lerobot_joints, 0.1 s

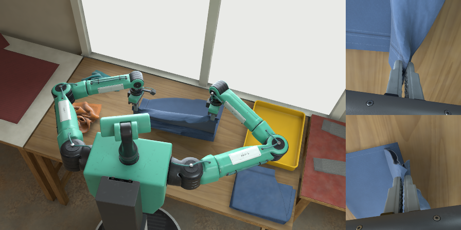R joints 89 64 -79 116 -83 101 -27, 492 -325 223, -6 1 -100, -98 18 6, 4. L joints 81 30 -83 100 88 -97 -31, 551 95 128, -12 3 -99, -98 18 12, 5. Torso joints 611. Base. Camera -662 -251 1780, 59 7 -81, 16 -99 3
{"right_j1.pos": 89.0, "right_j2.pos": 64.3, "right_j3.pos": -78.9, "right_j4.pos": 116.2, "right_j5.pos": -82.8, "right_j6.pos": 101.1, "right_j7.pos": -27.0, "right_grip.pos": 3, "left_j1.pos": 80.7, "left_j2.pos": 29.6, "left_j3.pos": -83.0, "left_j4.pos": 99.9, "left_j5.pos": 88.1, "left_j6.pos": -97.3, "left_j7.pos": -30.6, "left_grip.pos": 5, "t1.pos": 611.3, "forward.pos": 0.0, "left.pos": 0.0, "turn_left.pos": 0.0}

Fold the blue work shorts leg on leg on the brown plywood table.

{"right_j1.pos": 90.4, "right_j2.pos": 66.6, "right_j3.pos": -77.1, "right_j4.pos": 122.1, "right_j5.pos": -81.0, "right_j6.pos": 102.0, "right_j7.pos": -23.1, "right_grip.pos": 0, "left_j1.pos": 80.9, "left_j2.pos": 32.0, "left_j3.pos": -82.5, "left_j4.pos": 106.3, "left_j5.pos": 86.2, "left_j6.pos": -96.4, "left_j7.pos": -26.8, "left_grip.pos": 0, "t1.pos": 611.3, "forward.pos": -0.2, "left.pos": 0.1, "turn_left.pos": 0.0}
